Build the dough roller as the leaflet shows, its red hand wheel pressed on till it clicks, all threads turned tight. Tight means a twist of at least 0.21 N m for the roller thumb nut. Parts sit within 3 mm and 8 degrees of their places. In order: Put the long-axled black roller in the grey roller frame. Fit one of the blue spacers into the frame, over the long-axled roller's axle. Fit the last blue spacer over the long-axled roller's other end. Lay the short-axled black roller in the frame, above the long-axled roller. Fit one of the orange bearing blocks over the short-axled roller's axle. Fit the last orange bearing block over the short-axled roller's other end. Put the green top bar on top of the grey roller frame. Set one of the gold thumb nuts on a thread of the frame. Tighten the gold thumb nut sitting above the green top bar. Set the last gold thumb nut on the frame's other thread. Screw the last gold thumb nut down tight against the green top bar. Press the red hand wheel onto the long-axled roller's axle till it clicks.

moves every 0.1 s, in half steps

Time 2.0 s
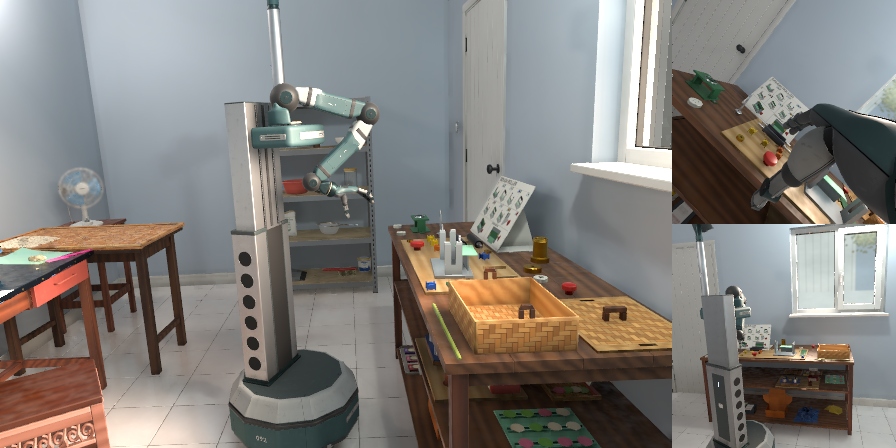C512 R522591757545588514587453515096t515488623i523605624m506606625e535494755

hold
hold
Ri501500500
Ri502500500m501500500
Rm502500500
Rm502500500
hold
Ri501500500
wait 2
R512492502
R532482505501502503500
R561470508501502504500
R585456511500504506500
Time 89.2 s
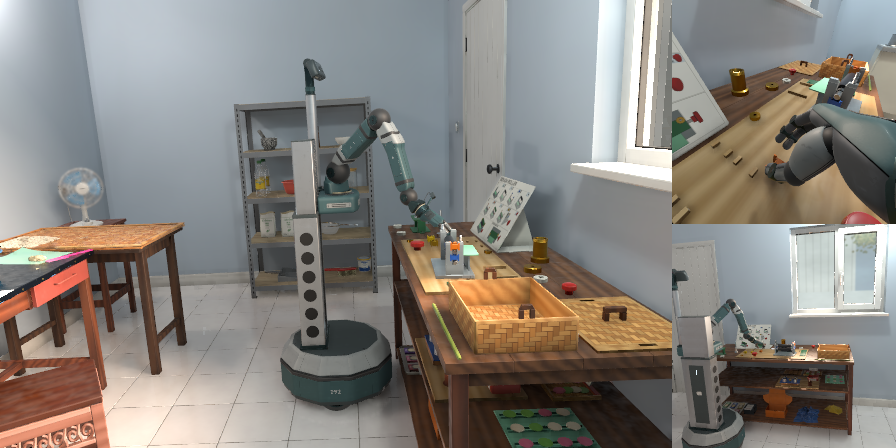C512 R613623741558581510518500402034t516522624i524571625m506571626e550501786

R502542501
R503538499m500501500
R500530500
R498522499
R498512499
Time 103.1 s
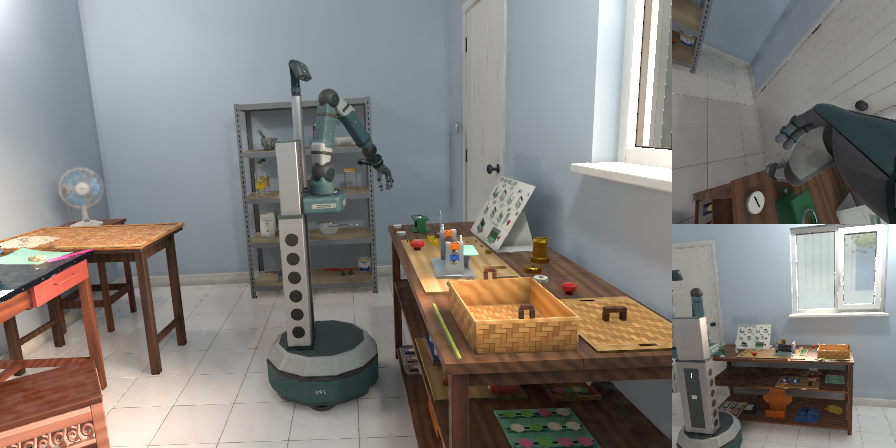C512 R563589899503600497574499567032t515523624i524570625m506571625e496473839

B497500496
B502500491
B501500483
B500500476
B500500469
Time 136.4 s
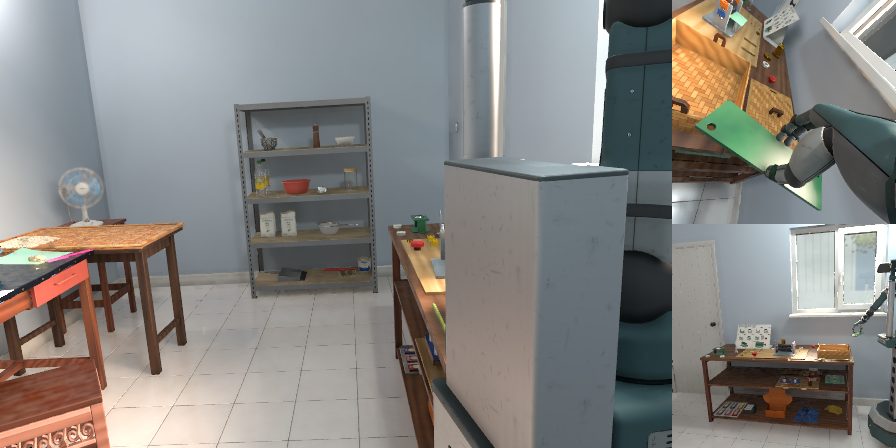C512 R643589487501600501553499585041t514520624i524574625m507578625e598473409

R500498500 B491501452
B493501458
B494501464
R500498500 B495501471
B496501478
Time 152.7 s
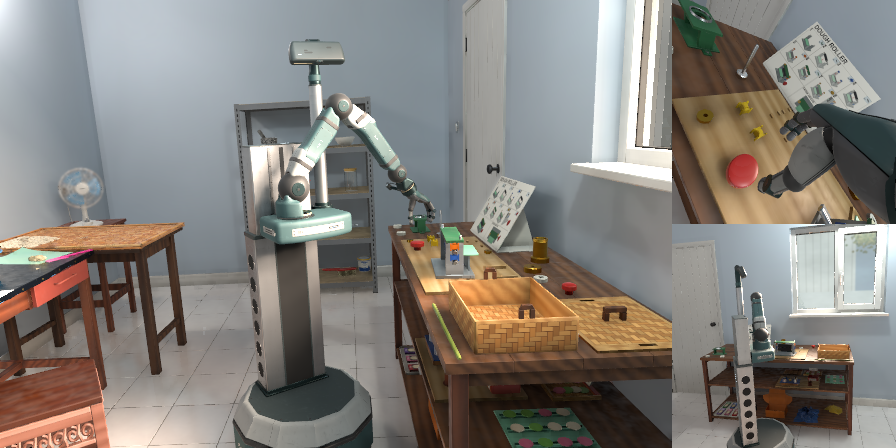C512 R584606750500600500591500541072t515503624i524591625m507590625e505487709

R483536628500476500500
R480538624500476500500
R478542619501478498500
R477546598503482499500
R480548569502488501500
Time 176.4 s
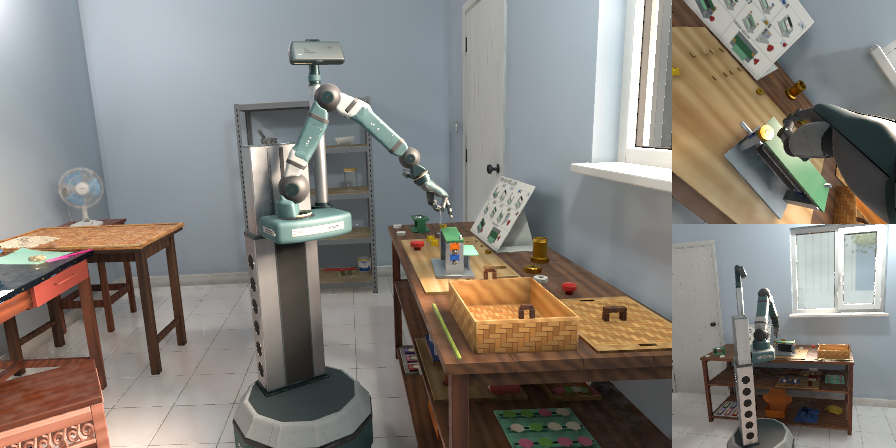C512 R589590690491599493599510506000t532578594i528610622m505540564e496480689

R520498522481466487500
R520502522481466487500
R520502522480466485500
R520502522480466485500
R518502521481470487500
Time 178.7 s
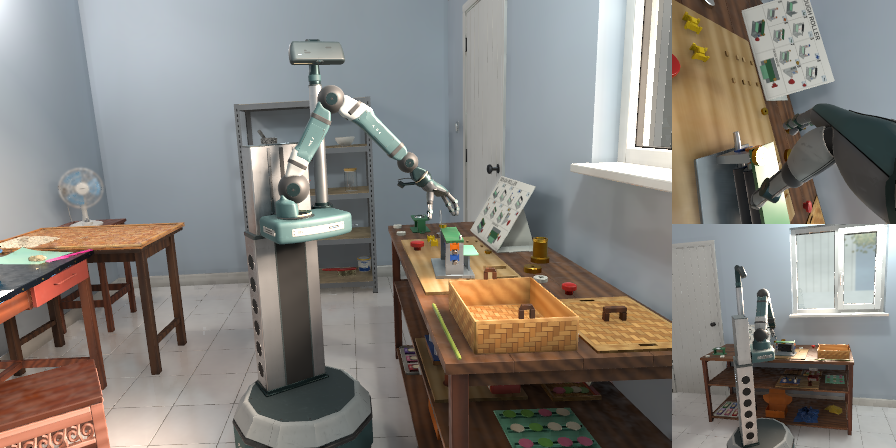C512 R596590697515594471589500545096t516489623i523605624m506605625e499481693

R498510499t499516501i500488501m500487500
R498516499i500487500m500488500
R500518500t500511500i500489500m500488500
R500518500t500512500i500489500m500488500
R498518499t500514500i500488500m500488500
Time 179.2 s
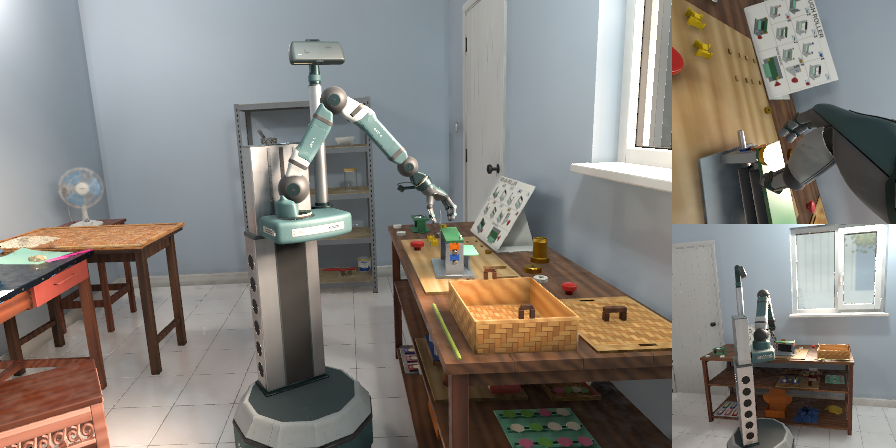C512 R596595697514594471589500545059t515511625i523585626m506584625e501482693

R498518499t500512500i500489500m500488500
R500516500t500499500i501500500m500499500
R500516500t501503500i500498500m500498500
R500514500t500502500i500495500m500495500
R500512500i500495500m500495500
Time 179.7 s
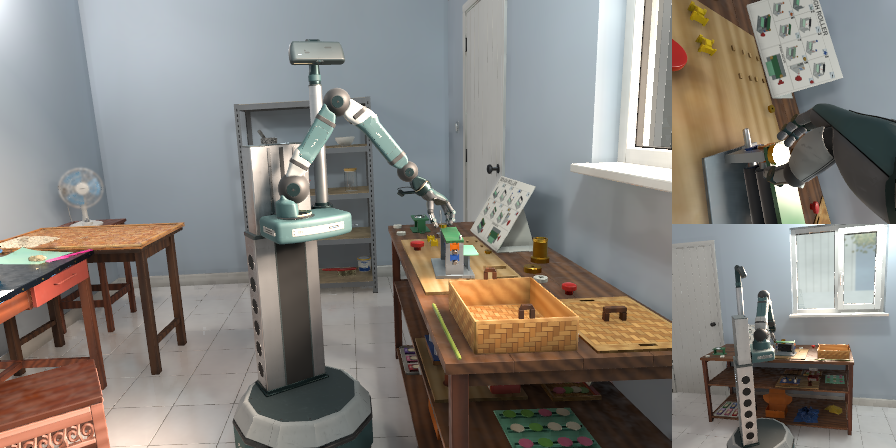C512 R596599697514594471589500545042t515519625i524576626m506575625e504484693

R500508500t500499500i500498500m500499500
Rt500505499i500498499m500499499
Rt500501500i500499500m500499500
Rt500505500i500497500m500497500
Rt500505500i500494500m500494500
R500498500502502501500t500511500i500488500m500489500
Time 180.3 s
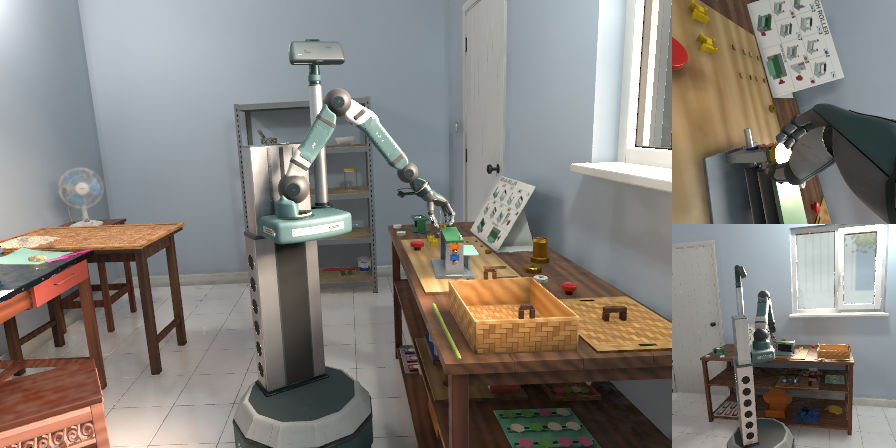C512 R596600697514594471589500545033t515523624i524572625m506571625e504484693

R500498500504504501500t500504500i500496500m500497500
R501500498504504501500t501514496i499494498m500494498
R501500498502504501500t503527490i498489496m500490495
R501500498504504501500t504536484i498483494m499484493
R503498499506508502500t504534485
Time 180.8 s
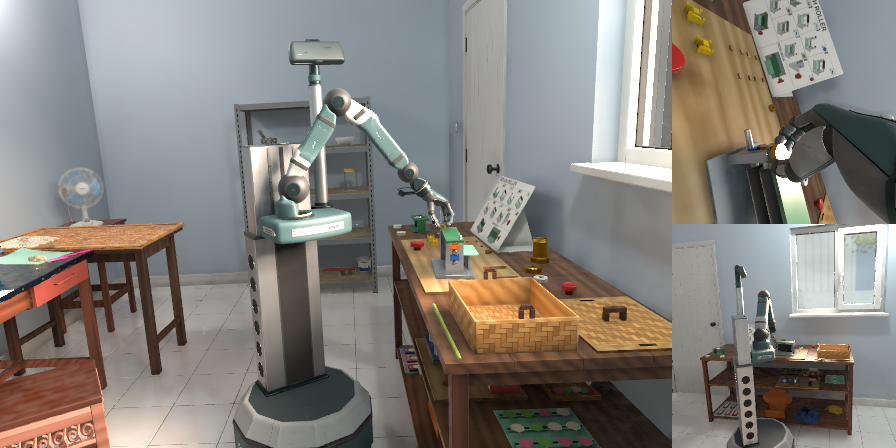C512 R596600697512595473591500542021t515530624i524566625m506566624e504484693

R503498497511516504500t505535485i497482494m499483493
R506496494517524506500i497484495m500482493
R505496491523532508500t506535484i497485495
R505498491525536507500t508536484
R504498489527540503500
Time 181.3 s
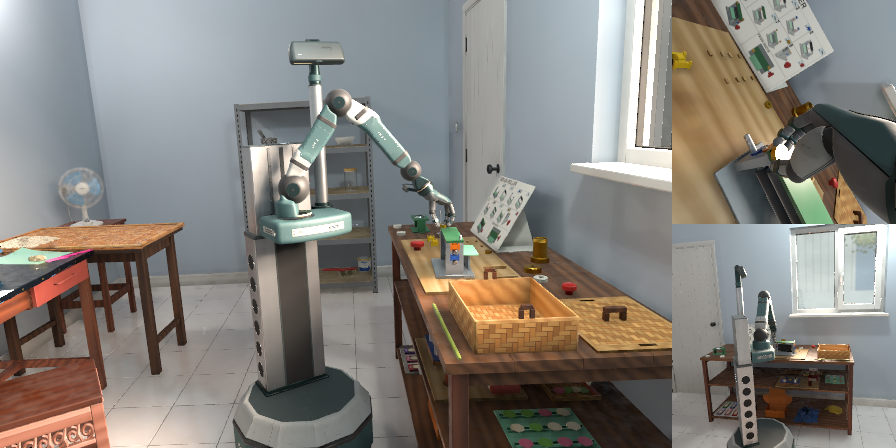C512 R596600697502599487598500521019t511530624i525561624m507566624e505485692

R502498488527540503500
R502500488527540501500t510535485i497490496m499483493
R501500490528540499500t510534485
R500500489526538498500
R500500489524536498500
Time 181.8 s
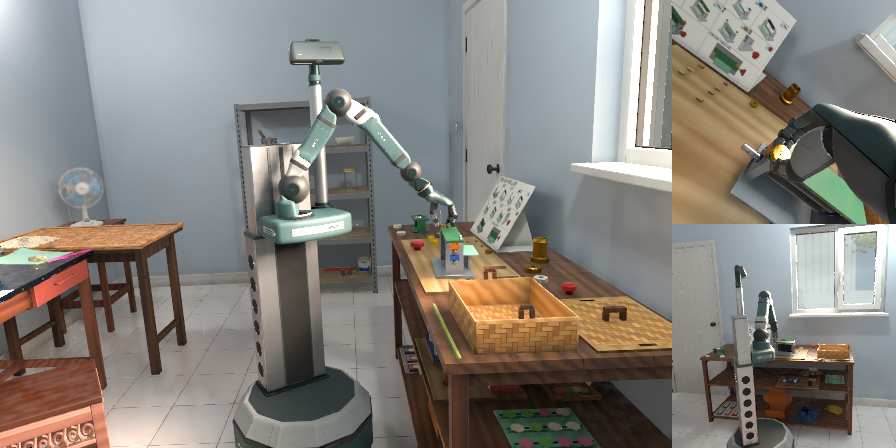C512 R596600697502599511599500486019t512530624i524561624m507566624e505485691

R498500489523532495500
R497502490521530495500
R497502490518524496500t513534484
R497502490514518496500
Rt515535484i497488495m498480492
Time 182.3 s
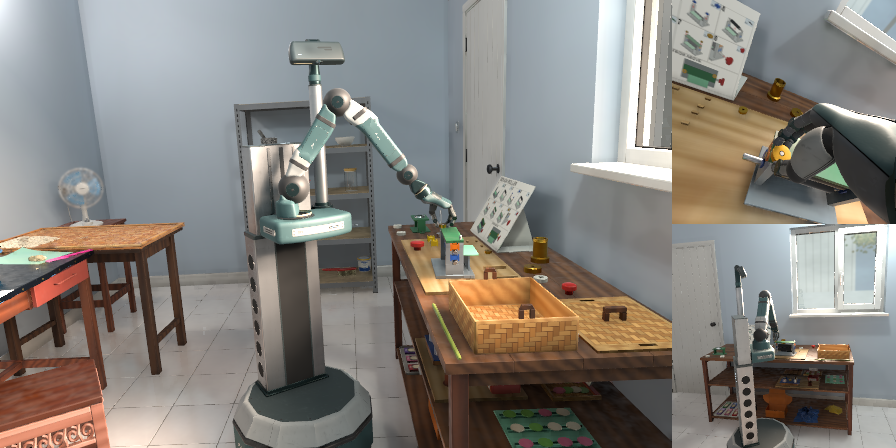C512 R596599697510596525594499465019t509530623i524562625m507568624e504484690

R499502491504506501500
Rt516535483i497487494
hold
hold
R500502494499500502500t512524491i497491497m499487496
Rt503506499i499498500m500497500
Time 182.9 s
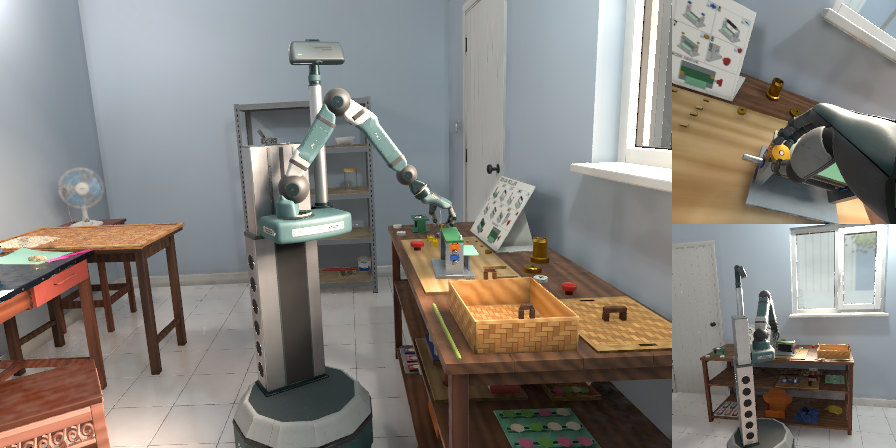C512 R596599697510596526594500465019t510531623i525562624m507567624e504484690

R500502494497496503500t500498500i500501500m500501500
R500502494492492504500t500497500i500503500m500504500
R501502498483480505500t500492499i500506499m500507500
R501500503475464506500t503491500i499508500m500511501
R502500507464450507500t504494500i499508500m500510501
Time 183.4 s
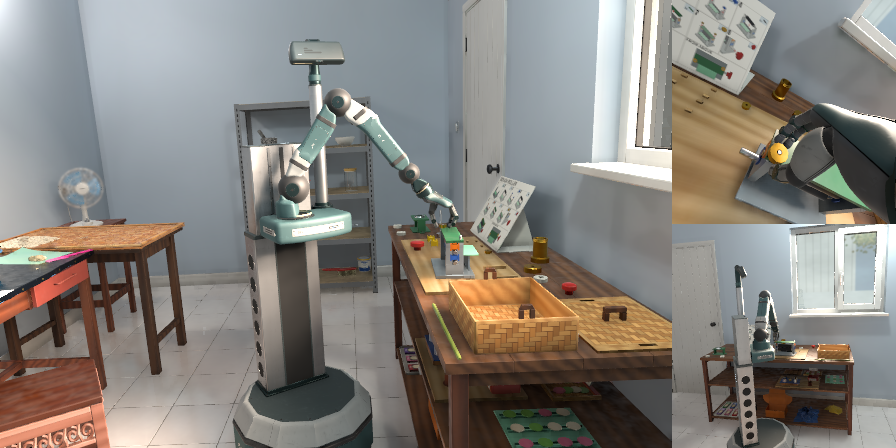C512 R596600696504599515598499480034t510522623i525569625m507574624e505484690

R501500509456440504500t504498501i499504501m499508501
R499500508454434499500m499499501
R497500509454436492500m500495501
R495502509461444491500t501501500i500499500m500493500
R495502507470458490500
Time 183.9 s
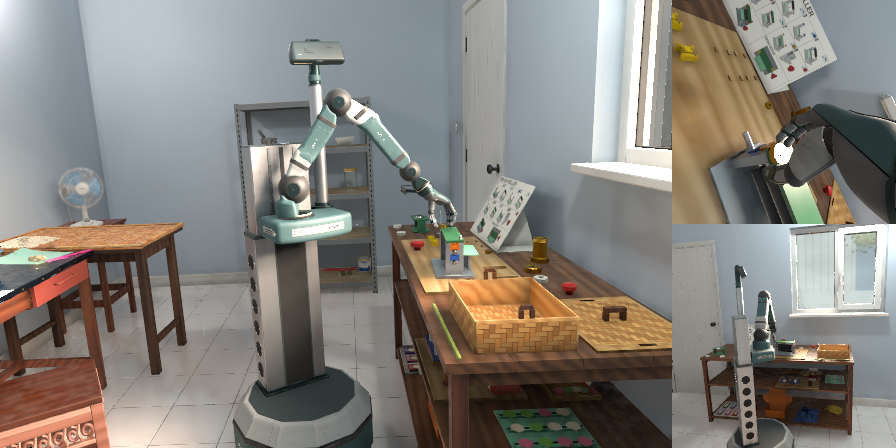C512 R596600696509597477594500535039t514520624i524573626m506575626e504484692

R497500501482476492500
hold
R500500500
hold
Rt500505500i500494500m500494500
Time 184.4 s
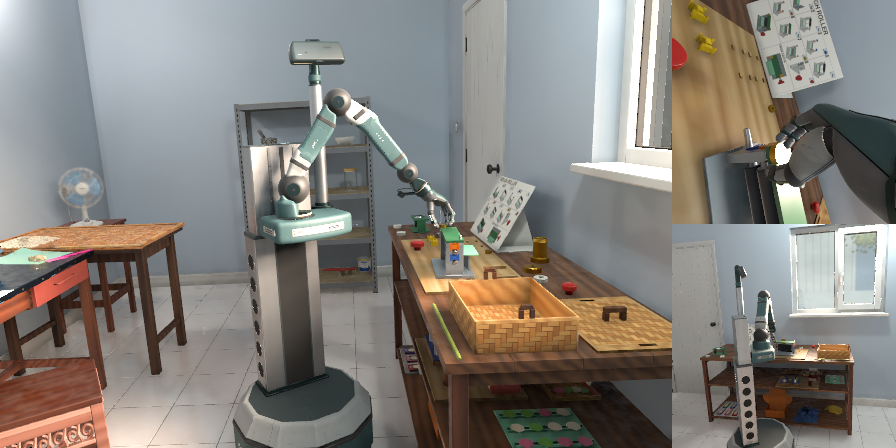C512 R596600696515594471590500545037t515521624i524573625m506573625e504484693

R500500500502502501500t500511500i500488500m500488500
R500500500503504503500
Rt500503500i500494500m500495500
R500500500502504501500t501506498i499496498m500497498
R498500499504504501500t503521493i498490496m500491495
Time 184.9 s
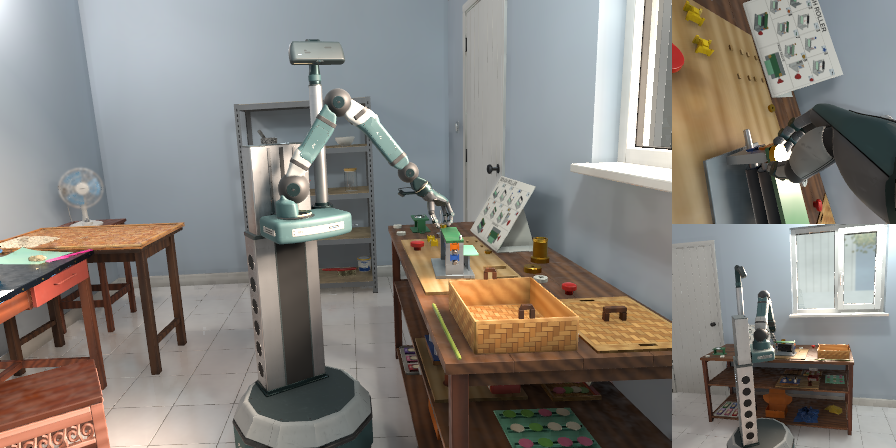C512 R596600697513595472591500542023t514526624i524565626m506565625e504484693

R499500497504506501500t505534486i497483493m499484492
R501498498509514503500t505536484i497481493m499482492
R501498496517522506500t506536484i496480493m499482492
R502498494523530508500t508536484
R503498492525536507500
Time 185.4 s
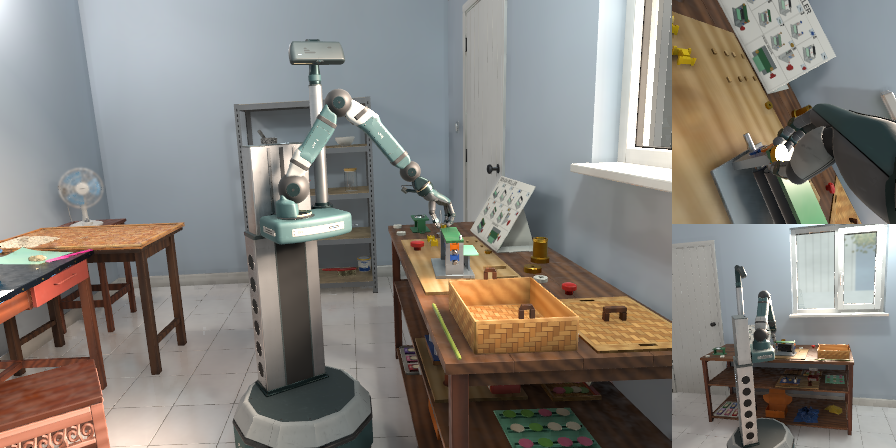C512 R596600697504599484597500525020t510528624i525562625m506565625e505485692

R503498491526538505500t511536484
R502498488526540505500t511534486i496484494
R500498487527540503500t506531487i497487495m499482492
R500500487527538501500t506530488i498488495m499483493
R498500487526538498500t506529489i498489496
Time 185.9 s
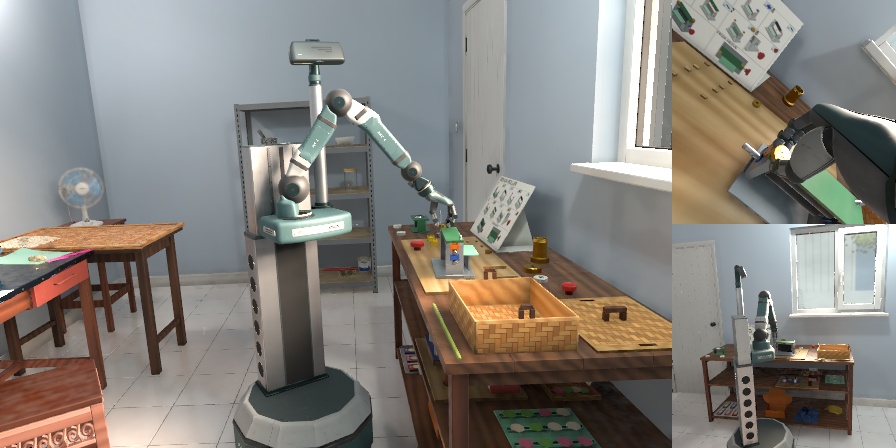C512 R596600697501600508600500491018t512529624i524559625m506566625e505485691

R496500486525536496500i498490496
R496502486523534495500t509528489m499483494
R496502486522530497500i498492497m499484494
R496504488518524498500t511527490
R496504488514518496500t512527490
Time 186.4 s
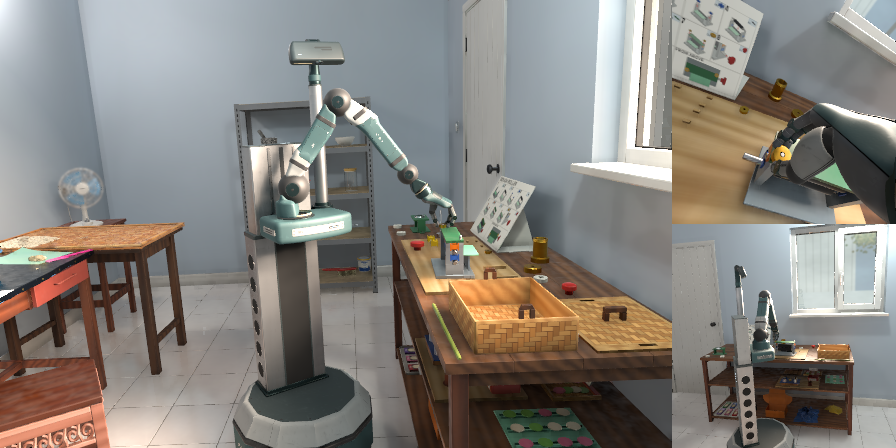C512 R597599697509596525594499467019t510529623i524559625m508567625e504484690

R496504488509512499500
hold
hold
R497504490499500502500t511520494i498494498m498487496
R497504490499498504500t504507499i499498499m499495499
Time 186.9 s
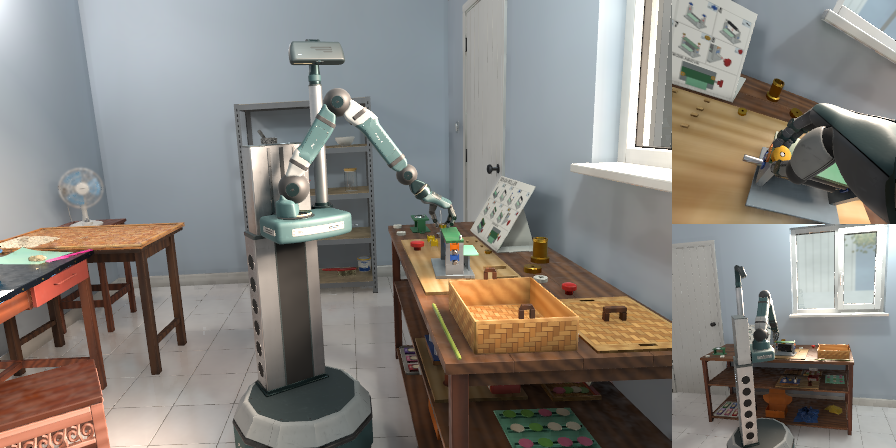C512 R597599697510596526594499465019t510529624i524560625m509567625e504484690

R497504490497496503500t500499500i500501500m500501500
R497504490492492504500t500497500i500503500m500503500
R498504493483480507500t500496500i500505500m500505500
R501502498474464508500t503492500i500511500m499509500
R501502504462450506500t504494500i499511499m499510500
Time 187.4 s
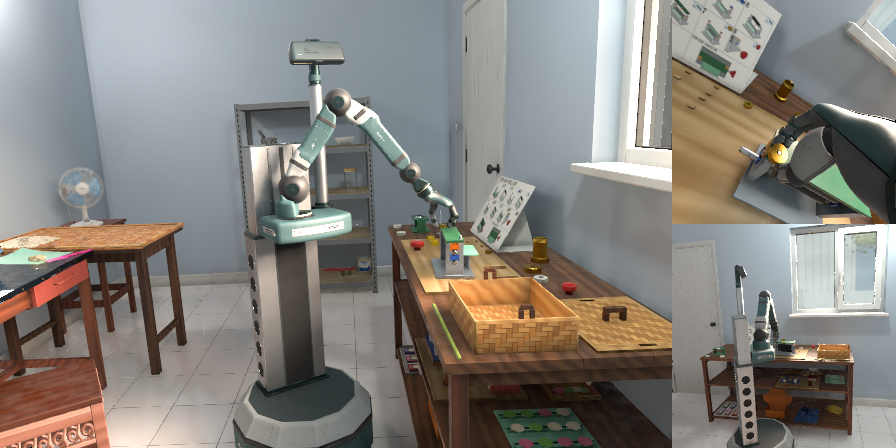C512 R596599696503599512599499484034t511522624i525569625m508574625e505484690

R499500508456438504500m498509501
R499500510454434499500t502500500i499502500m498504500
R499500510454436492500m498498501
R497502509461446491500t501501501i500498501m500494500
R495502507470458490500
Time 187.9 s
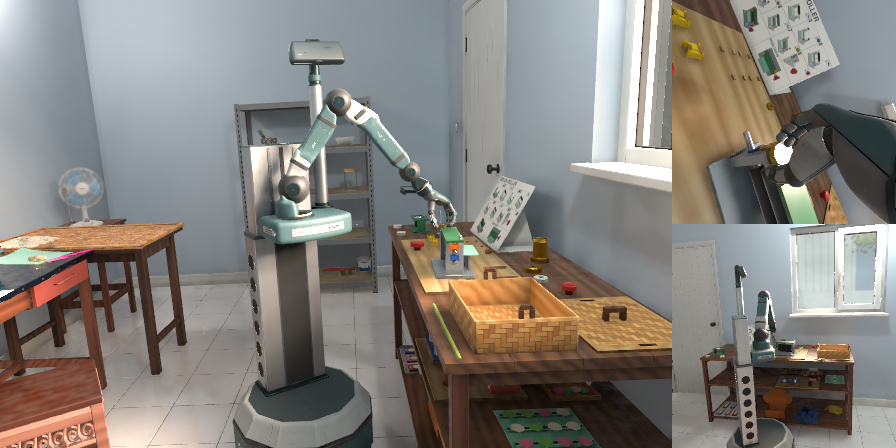C512 R596600697511596475592500538039t514521624i524573625m506575626e505485692

R497500501483476494500
R498500499494492498500t501500500
Rm500499500
hold
Rt500506500i500493500m500494500
Rt500504500i500495500m500496500
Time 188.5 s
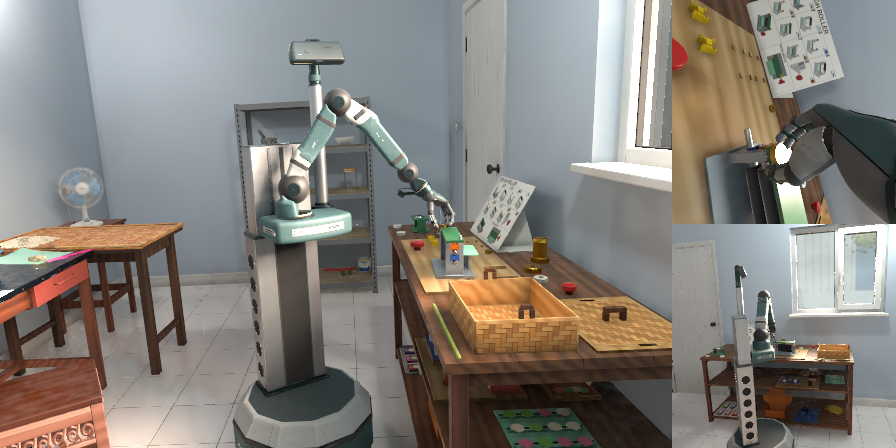C512 R596600697514595471590500544035t515522624i524571626m507572625e504484693

R500500500502502501500t501511498i499494499m500495499
R500498500504504501500t500504500i500494500m500495500
R500498500504504501500t500499500m500495500
R503498499504504501500t500504499i500498499m500498499
R501500498504506501500t502520494i498492497m499493496
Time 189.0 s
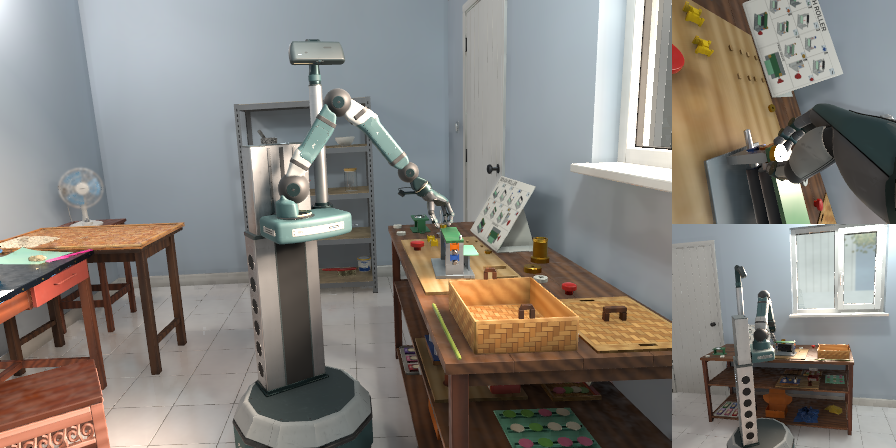C512 R596600697512595473591500542025t515525624i524565626m507566625e504484693

R501500498509514503500t503528490i498489496m499490495
R501498496517522506500t504529490i498487496m499489496
R504498495521530507500t505531488i498485495m500487495
R505498493525536507500t505533486i497484494m500485494
R503498491526538505500t504533485i497485494m499484493
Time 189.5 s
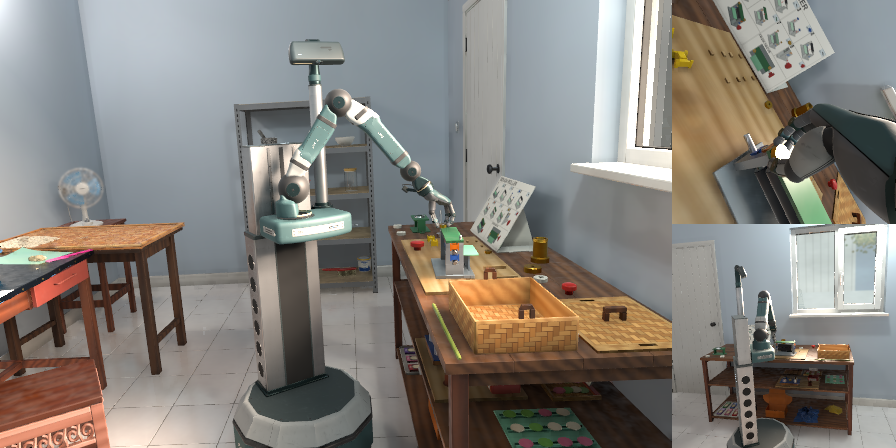C512 R596600697503599486598500521019t516530624i525563625m507566624e505485692

R504498489527538503500t504535484i497483493m499481492
R502498488527540501500i497484494
R502498488528540499500
R500500487526538498500
R498500487524536498500t508536483i497488495
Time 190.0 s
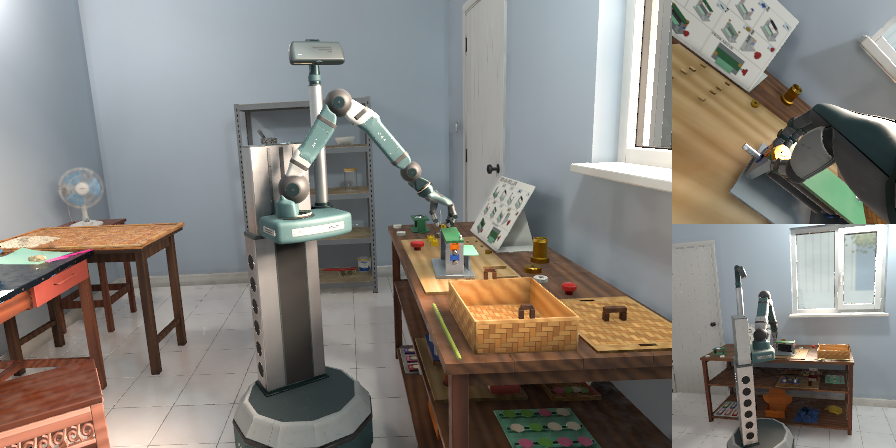C512 R596600697502600510599500488018t511530623i525559624m508566624e505485691

R498500487523534495500t510535484
R498502489523530495500t512534485i497489496
R497502490518526496500
R497502490514518496500t514533486i497490496m497481493
R496502492509512499500
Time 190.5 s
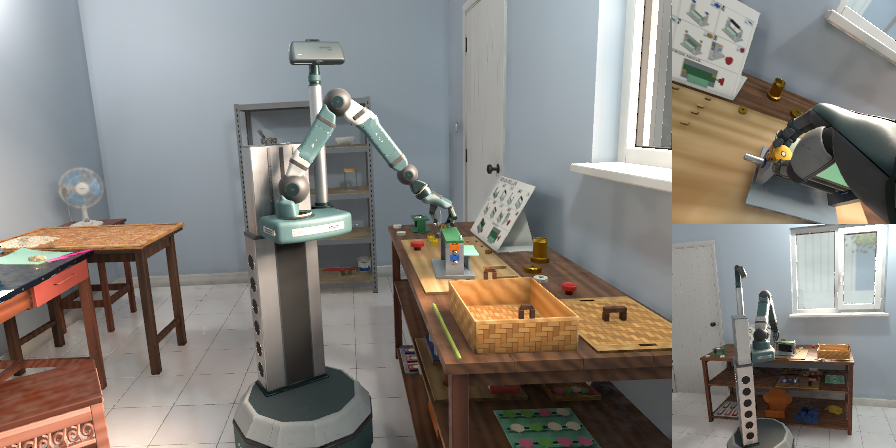C512 R596599697510596525594499466018t508531623i524559624m509568625e504484690

Rt516531487i497491496m497481493
hold
Rt517530487m497482493
hold
hold
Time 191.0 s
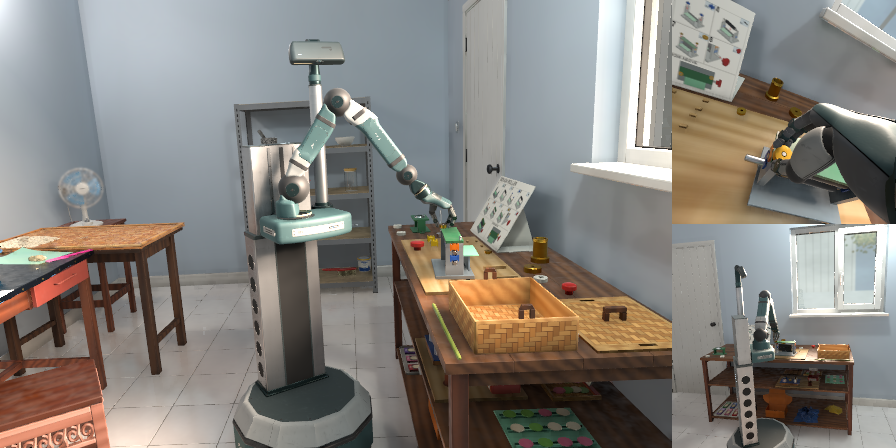C512 R597599697511596526593499464013t519535623i523558624m508567625e504484690

R498504495499500502500t508516495i499495498m498490497
R496504494497498503500t490491503i501502501m501501501
R493504495495494502500t487480506i501505501m501505501
R492506497492490504500t487479505i501507501m502507500
R494508500483478507500t488474504i500511501m500509500
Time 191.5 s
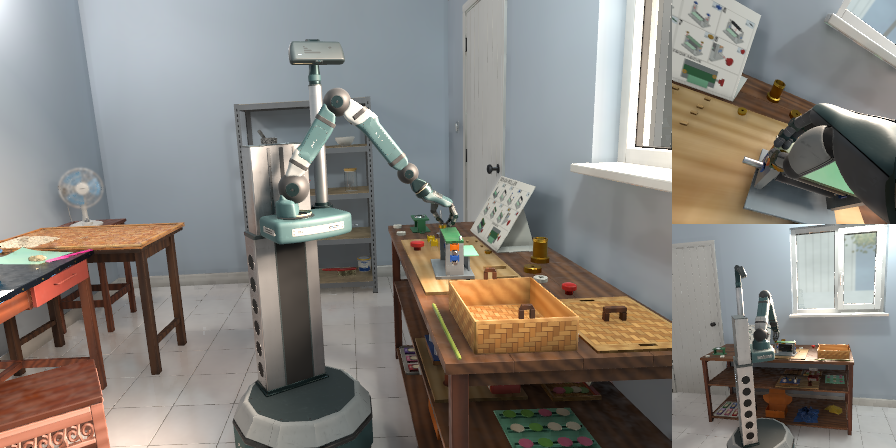C512 R597598696509597522595499469012t522540620i523563624m509570625e504484690

R496510501471464509500t487473503i500510501m499504500
R497512503461448508500t486472503
R494514506456438506500t486473502i501504500m498499500
R499502508452434498500t498494501
R497500509453434494500t504506501
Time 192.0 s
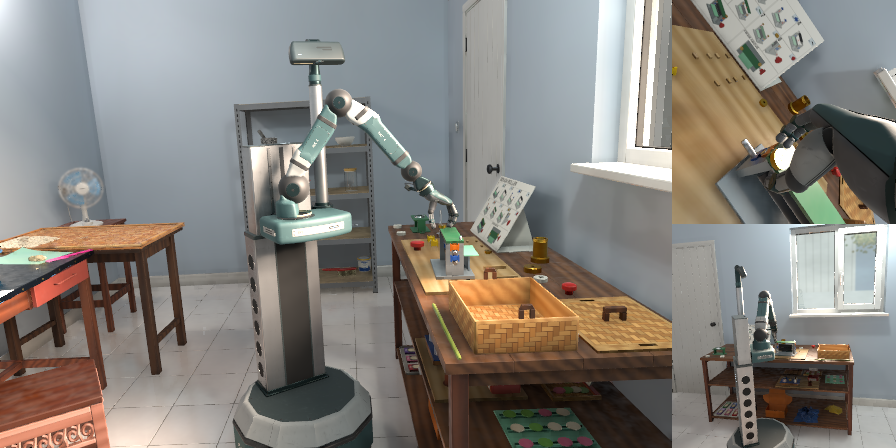C512 R596600696503599487598499520047t510511624i524572625m506573625e505485692

R495500509461444491500t506510501
R495500507470458490500t504508500
R497500503484478492500
R499500502494492498500t501502500
R500500500
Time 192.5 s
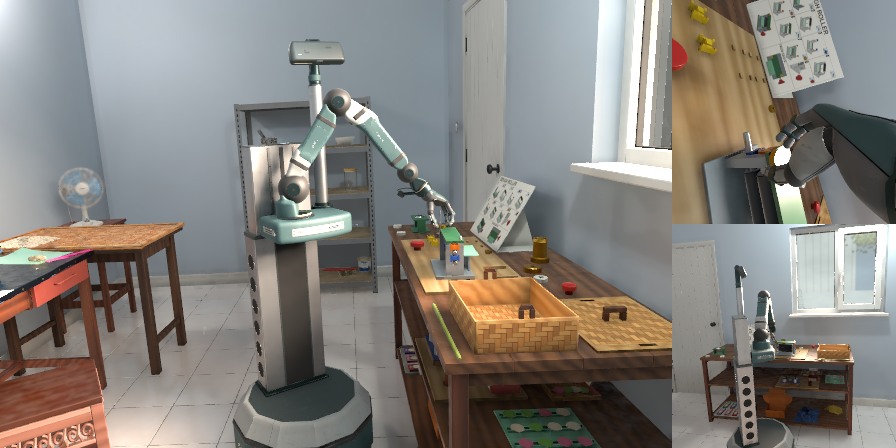C512 R596600697514595471590500545038t515520624i524573625m506573625e504484693

R500500500500500500500
Rt501502500
Rt501501500i500495501m500495501
R500500500502502501500i500489501m500489501
Rt500501500i500491500m500491500
R500500500504504501500t500511498i499499498m500499498
R500500500504504501500t502524494i498497497m500497496
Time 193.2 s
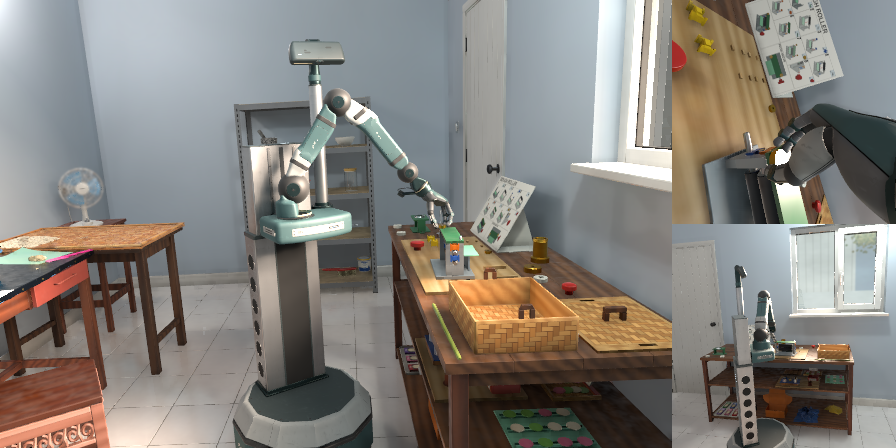C512 R596600697513595472590500543027t515521624i524564625m506564625e504484693

R501500498504504501500t503535487i498491495m499491494
R504498499504506501500t503535486i498489496m499489495
R508498501509514503500t503535486i499489497m499486495
R510496497515522505500m500484494
R510496495521530505500i500494498
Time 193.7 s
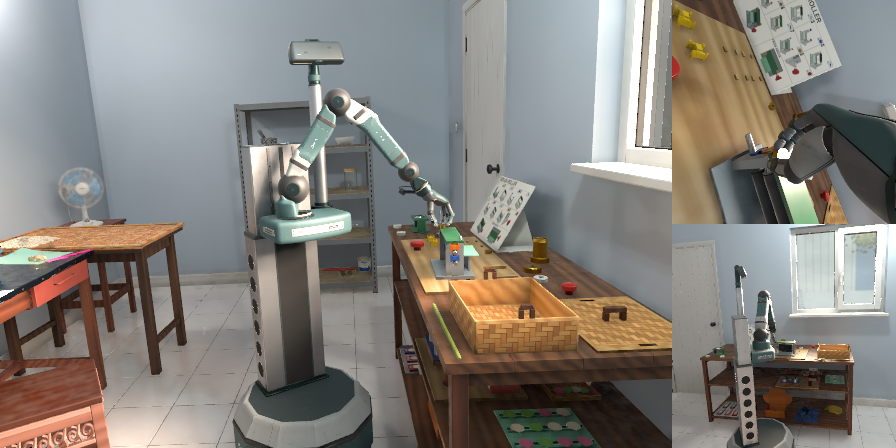C512 R595600697507597478594501534015t517530623i522555622m506565624e504484692

R511498493526536505500i499496499m500483493
R509498493528540504500t502533485
R507498492527540503500
R507500492527540501500t504534485
R506500489528538499500
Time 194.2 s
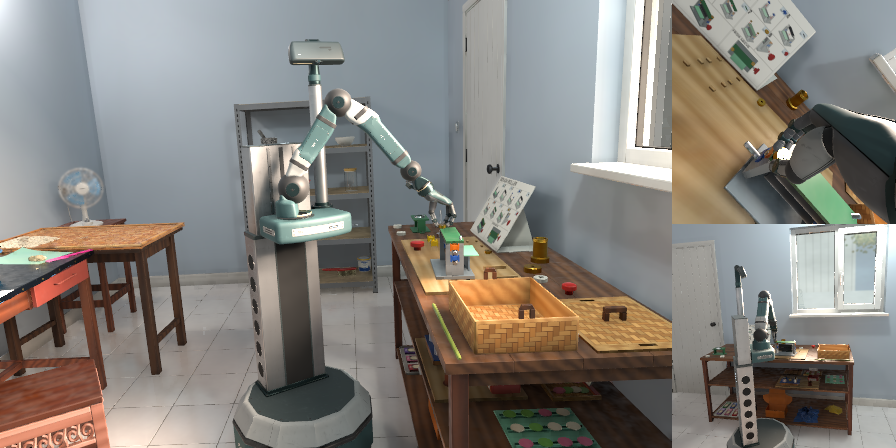C512 R596600697500600501600500501015t512529623i522554622m508565624e505485691

R506500489526538498500
R502502488524536498500t502531487i500495499m497478491
R500500487523534495500t498525489
R491502489523530495500t497513494i499491497m499486495
R488502487518524496500t497507497i499491497m501489496
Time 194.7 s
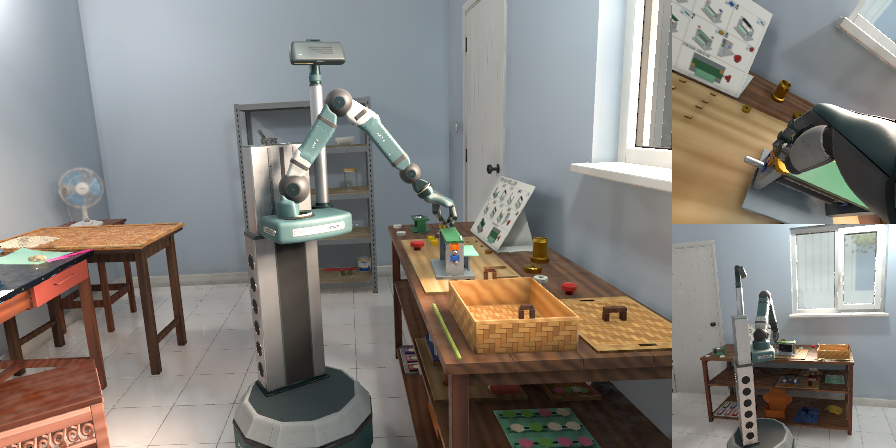C512 R598599697507597521596499471000t521550618i523556624m504560623e505485690

R487504489513518498500t496501500i499494498m501491498
Rt495497502i499496499m500494499
R488502492504504501500t494493503i499498499m500496499
R489504494502502501500t494491503i500499499m500497499
Rt494490504i500499500m500499500
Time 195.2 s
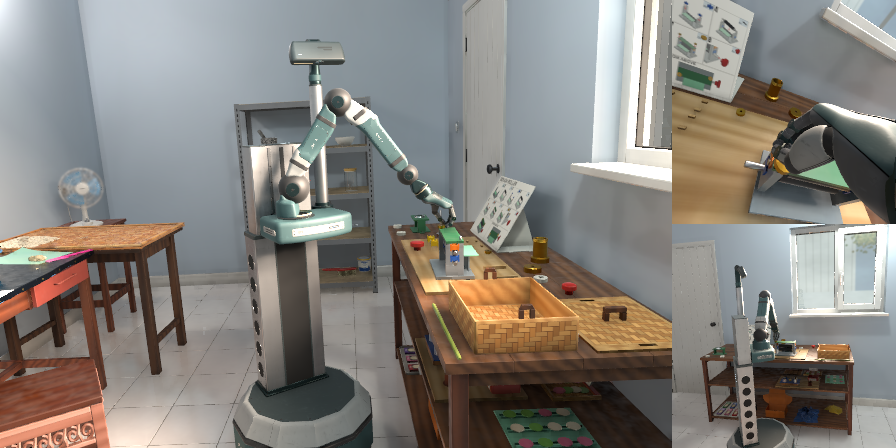C512 R597599696511596527593499463000t522548619i523558624m506560624e504484690

Rt494489504i500500501
Rt494489504
Rt494489504
hold
hold
